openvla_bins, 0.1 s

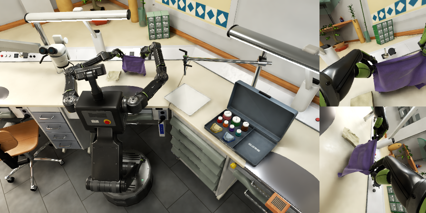R -126 -437 1898, 4 32 95, -94 -31 14, 0, tips 17 56 118, 25 58 126, 5 44 120, -10 43 56, -22 42 51. L -335 -445 1916, 50 31 81, -3 94 -34, 0, tips 19 -54 119, 30 -55 126, 5 -42 119, -10 -43 56, -22 -42 51. Base. Camera 1235, -6 -70 -71

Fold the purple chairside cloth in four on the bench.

128 135 126 123 127 130 0 128 128 128 128 128 128 128 128 128 128 128 128 128 128 128 128 134 126 128 128 128 0 128 128 128 128 128 128 128 128 128 128 128 128 128 128 128 128 128 128
